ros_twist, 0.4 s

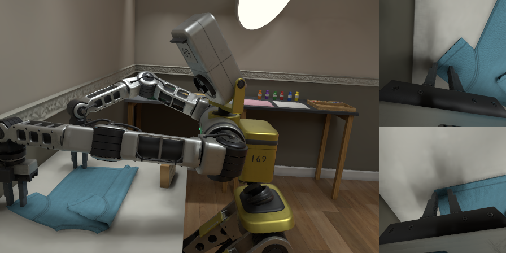R 538 -82 794, 0 0 -100, -100 2 0, 24. L 622 191 795, 0 0 -100, -100 2 0, 26. Base. Camera 163 977 1255, -1 -96 -27, -100 0 6

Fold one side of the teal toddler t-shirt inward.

right_twist: {linear: {x: -0.011, y: 0.000, z: 0.000}, angular: {x: 0.00, y: 0.00, z: 0.00}}
right_gripper: {position: 0.017}
left_twist: {linear: {x: -0.010, y: 0.002, z: 0.000}, angular: {x: 0.02, y: 0.00, z: 0.00}}
left_gripper: {position: 0.016}
cmd_vel: {linear: {x: 0.000, y: 0.000}, angular: {z: 0.000}}
